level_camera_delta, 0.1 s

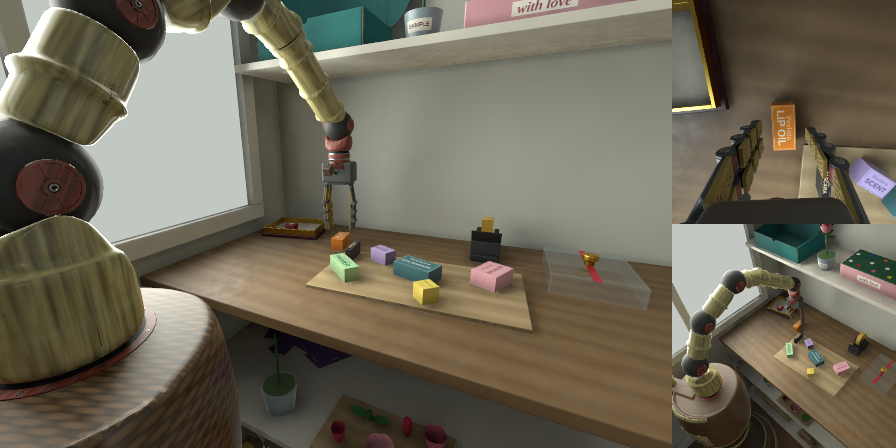R 8 255 922, 0 100 0, 94 0 -33, 59. Base. Camera 330, -1 27 96, 100 2 0

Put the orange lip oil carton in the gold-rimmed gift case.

R501507501 B500500500
